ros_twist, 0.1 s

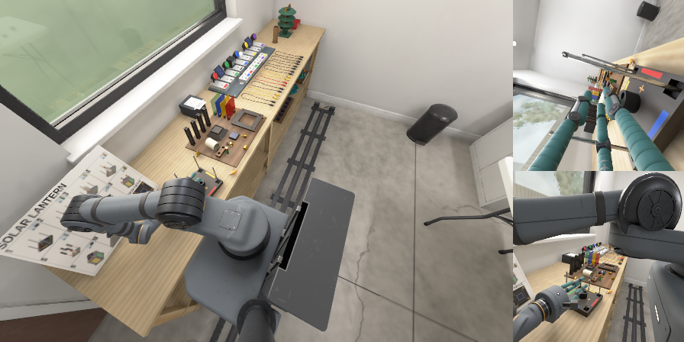R 407 -154 101, -13 -99 0, -86 12 -50, 28. Base. Camera -30 107 840, 23 -48 -85, -90 -43 0

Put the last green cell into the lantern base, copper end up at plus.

twist: {linear: {x: 0.002, y: -0.008, z: 0.246}, angular: {x: 0.00, y: 0.00, z: 0.00}}
gripper: {position: 0.028}
cmd_vel: {linear: {x: 0.000, y: 0.000}, angular: {z: 0.00}}
